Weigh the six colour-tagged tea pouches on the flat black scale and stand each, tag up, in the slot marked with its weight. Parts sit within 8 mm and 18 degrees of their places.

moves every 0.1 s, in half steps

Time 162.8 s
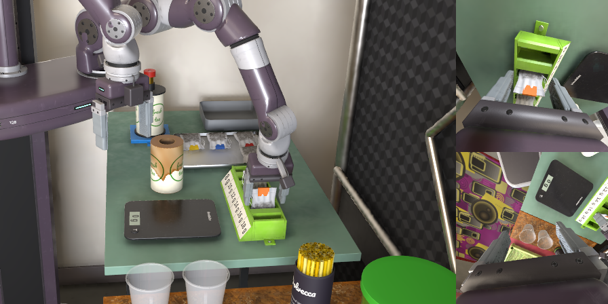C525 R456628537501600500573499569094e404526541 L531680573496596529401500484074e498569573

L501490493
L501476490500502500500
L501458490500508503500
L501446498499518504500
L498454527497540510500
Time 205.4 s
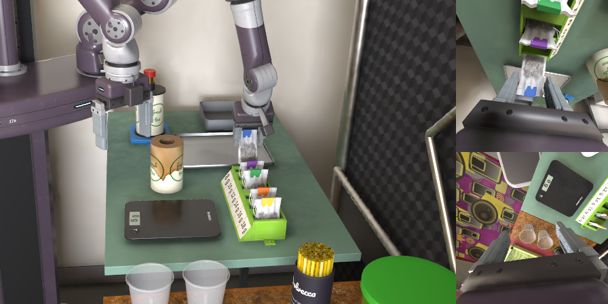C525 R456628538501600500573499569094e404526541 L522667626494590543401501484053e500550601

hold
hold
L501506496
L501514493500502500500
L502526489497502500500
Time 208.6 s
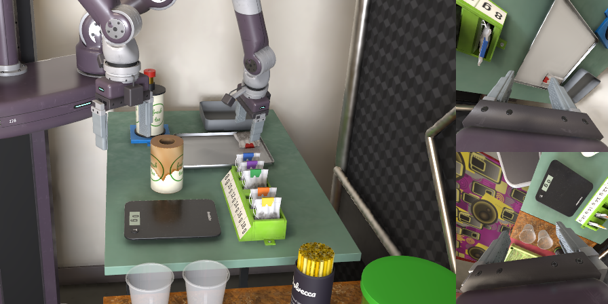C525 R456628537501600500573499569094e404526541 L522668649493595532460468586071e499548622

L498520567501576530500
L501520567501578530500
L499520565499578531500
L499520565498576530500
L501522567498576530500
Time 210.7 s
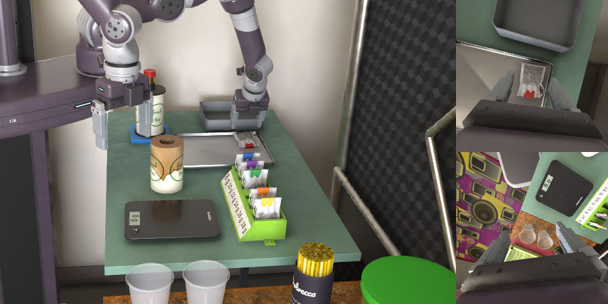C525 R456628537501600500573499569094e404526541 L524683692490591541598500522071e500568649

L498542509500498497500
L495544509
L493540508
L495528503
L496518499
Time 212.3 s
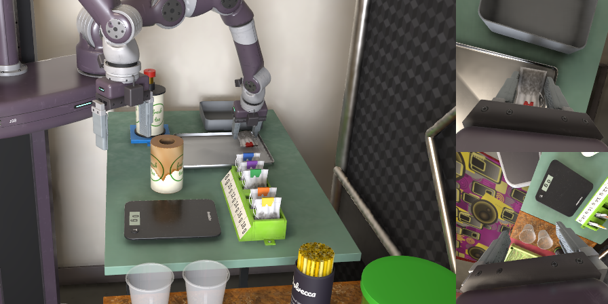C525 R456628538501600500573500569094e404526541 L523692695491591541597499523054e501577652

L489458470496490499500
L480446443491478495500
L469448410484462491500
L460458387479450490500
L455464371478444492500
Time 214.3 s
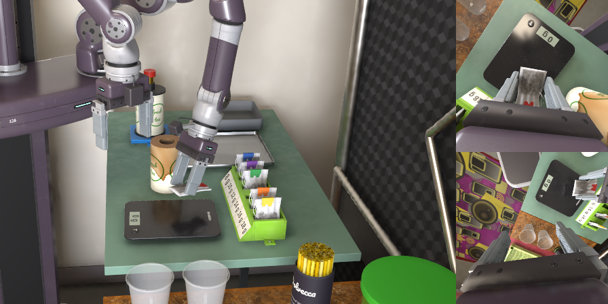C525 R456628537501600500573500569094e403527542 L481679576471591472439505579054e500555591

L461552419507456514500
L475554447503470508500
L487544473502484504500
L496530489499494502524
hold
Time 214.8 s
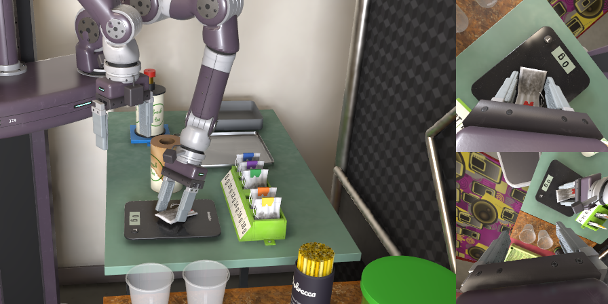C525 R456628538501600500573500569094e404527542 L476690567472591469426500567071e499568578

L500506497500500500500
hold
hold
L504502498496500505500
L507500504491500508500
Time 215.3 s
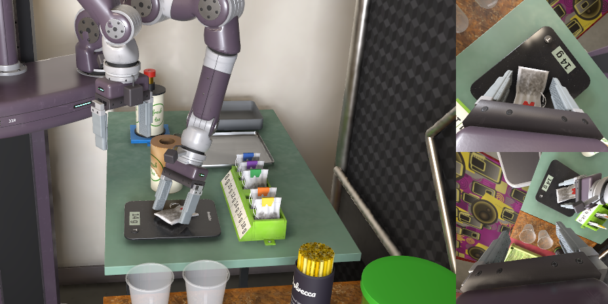C525 R456628537501600500573499569094e404527542 L476690567470589467426500567078e500568579

L512500508485500514500
L515498513480500520500
L518498516475500523500
L517500517473500525500
L514502515479500521500
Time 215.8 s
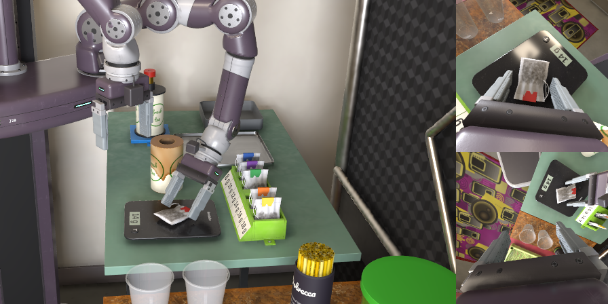C525 R456628538501600500573499569094e403527542 L481689572455573450425500567078e508575596

L509502511485500514500
L505502504492500506500
L500502500497500503500
hold
hold
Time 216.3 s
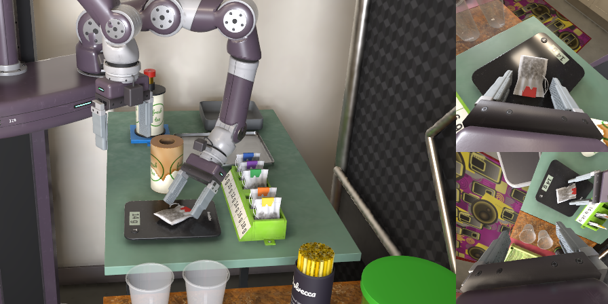C525 R456628537501600500573499569094e403527541 L481689573451568446425500567078e510579601

L500506494500502500500
L498508493498502499475
hold
hold
hold
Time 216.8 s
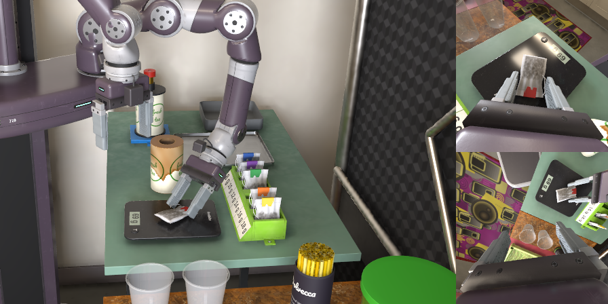C525 R456628538501600500573499569094e403527542 L481689573451568446426501567054e510580601

hold
hold
L500492497
L501478498503500500500
L511462502511498502500
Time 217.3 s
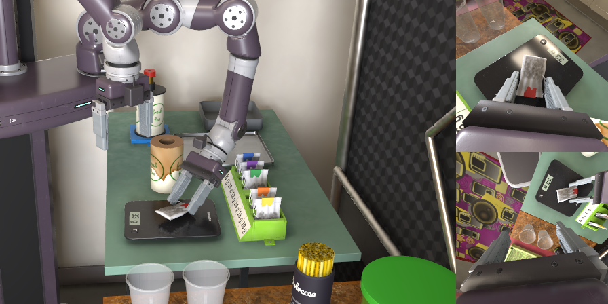C525 R456628538501600500573500569094e403527542 L482686573451569447426499567053e510578601

L525450508523494504500
L539456515534488503500
L548468521544484501500
L553474522547482498500
L553476522545482497500
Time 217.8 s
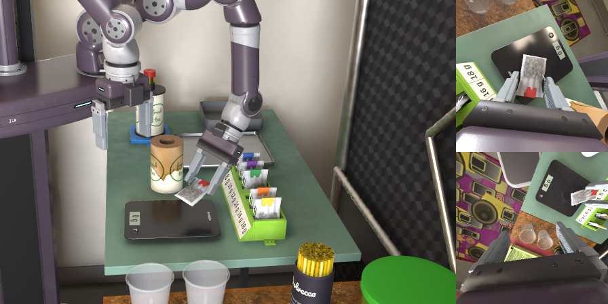C525 R456628538501600500573500569094e404527542 L492676578455582465419479555053e505560598

L551478523545480494500
L551480523545480491500
L551480523544480488500
L550482525543478487500
L550482525540478484500
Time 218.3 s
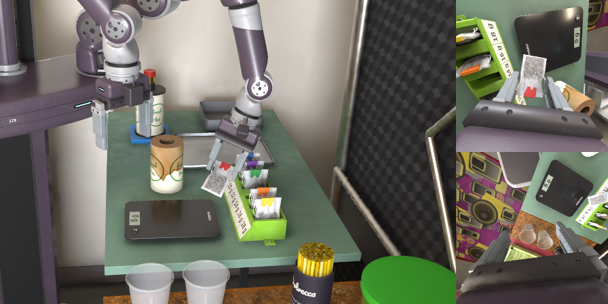C525 R456628537501600500573499569094e403527542 L507669586468595495408470525053e499551593

L551484523540478481500
L555486519540476479500
L559488514541474477500
L559496506541476474500
L558502500538476472500
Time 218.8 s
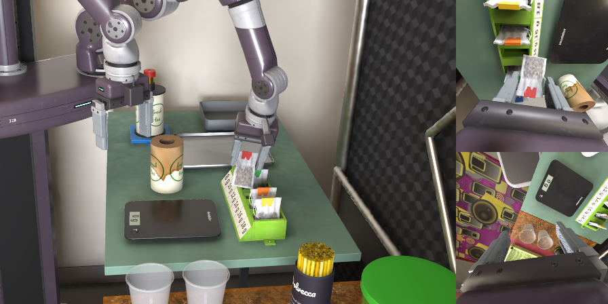C525 R456628538501600500573500569094e403527542 L521666590485596524401486495053e496550587

L549510498531480474500
L535514499523486480500
L520512501515492489500
hold
L501504498503500497500
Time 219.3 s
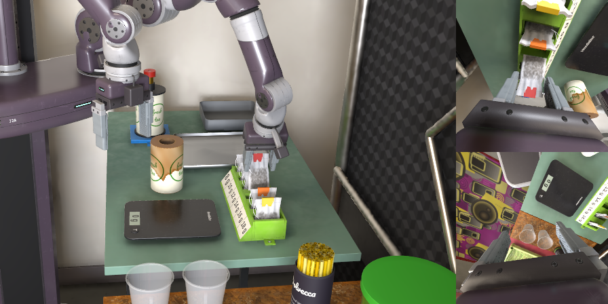C525 R456628538501600500573499569094e403527542 L528668591494593537401499485053e497555582

hold
hold
hold
L501510498
L501516498
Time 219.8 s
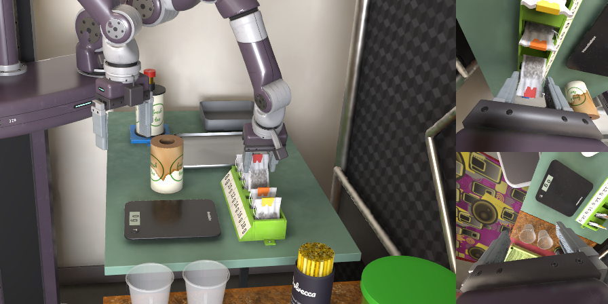C525 R456628538501600500573499569094e403527542 L528669591495593537401500485053e497556581

L502526494499500502500
L503534490
L503538484497500500500
L504534480494500498500
L504532477491500498500
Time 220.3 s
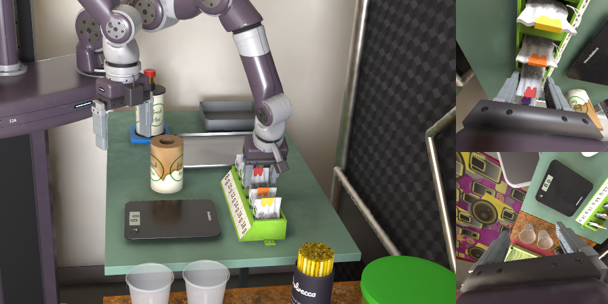C525 R456628537501600500573499569094e403527542 L529677588495594534401500485053e500562580

L504526477490500499500
L503520481491500498500
L502514486494500498521
hold
hold
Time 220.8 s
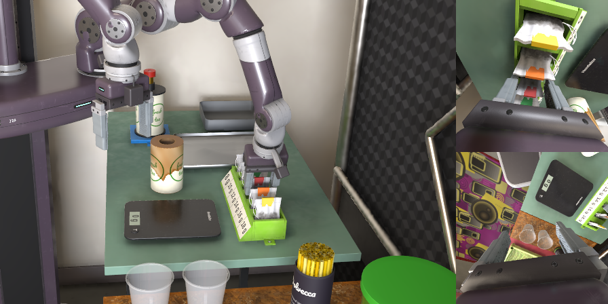C525 R456628538501600500573499569094e403527542 L529681585495596529401500485053e500565579

hold
hold
hold
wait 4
L501490493
L500474487500500500503
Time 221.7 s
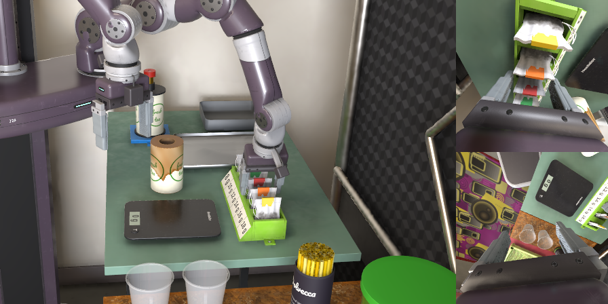C525 R456628538501600500573499569094e403527542 L529680585495596529401500485074e500564579

L499450480
L490430475497500500513
L461416475490500499500
L433416477484500500504
L423426482484500500500
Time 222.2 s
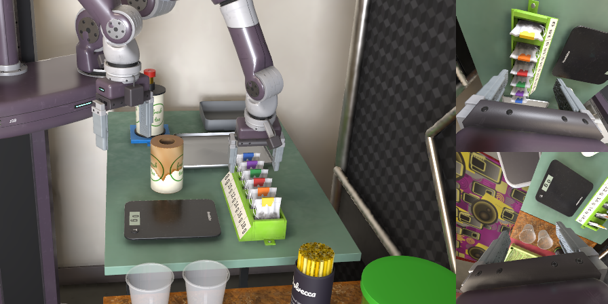C525 R456628537500600500573500569094e403527542 L522661579497597523401500485094e490546580

L429438484487500500500
L448458487492500501500
L469476490493500502500
L487492494
hold
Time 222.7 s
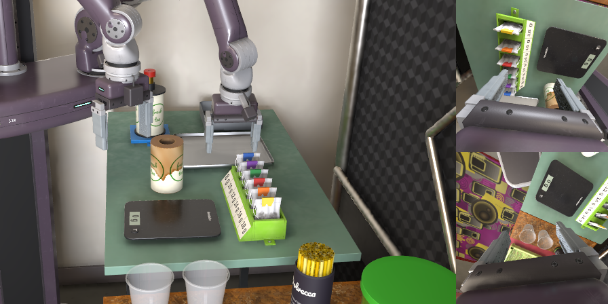C525 R456628537501600500573499569094e404527542 L510650577498599514401500485094e480533583

hold
hold
hold
hold
hold
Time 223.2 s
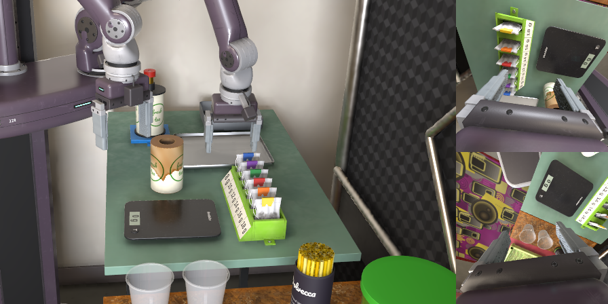C525 R456628538501600500573499569094e404527542 L510650577497599514401500485094e480533584

hold
hold
hold
hold
hold
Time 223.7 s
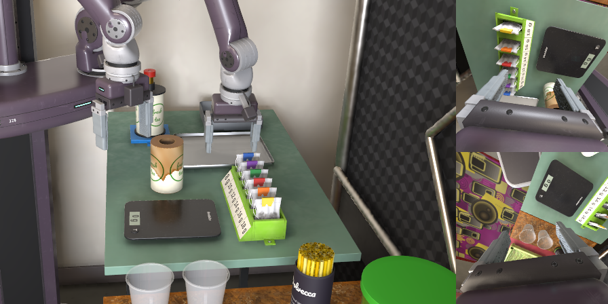C525 R456628538501600500573499569094e404527542 L510650577497599514401500485094e480534584

done
